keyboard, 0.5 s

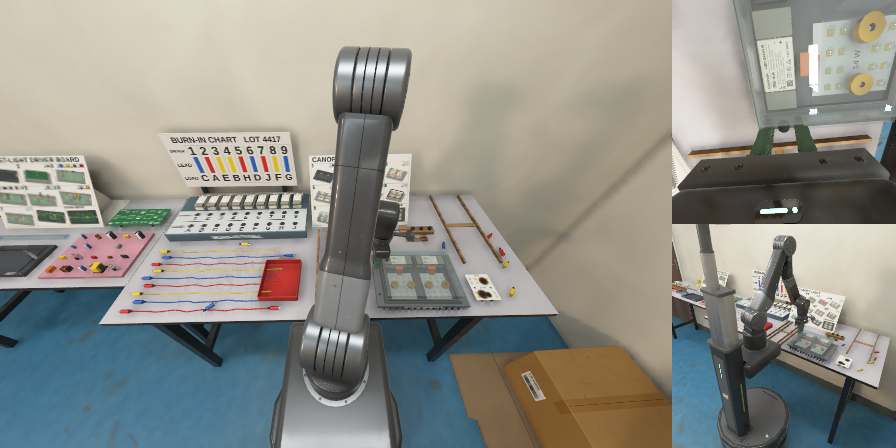R 143 657 472, 0 100 0, 0 0 -100, 28. Base. Head 0 45. Camera 709, 0 71 71, 100 0 0

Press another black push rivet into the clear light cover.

> d23 r61 w22
